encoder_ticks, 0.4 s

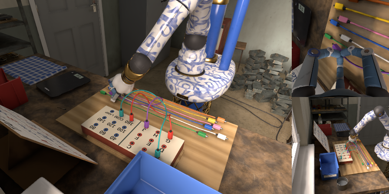R joints -19 37 -33 116 -31 37 -63, 445 -203 45, -10 -59 -80, 13 79 -60, 2, tips 0 -7 130, 10 4 132, -8 4 132. Torso joints 575. Base. Camera 968 263 521, -71 -41 -58, -52 85 3
1828,2469,1674,3363,1698,2472,1331,2,0,-7,130,10,4,132,-8,4,132,575,0,0,2048

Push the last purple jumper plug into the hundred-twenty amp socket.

1851,2374,1702,3336,1721,2556,1240,0,0,-5,129,3,2,127,-1,1,128,575,0,0,2048
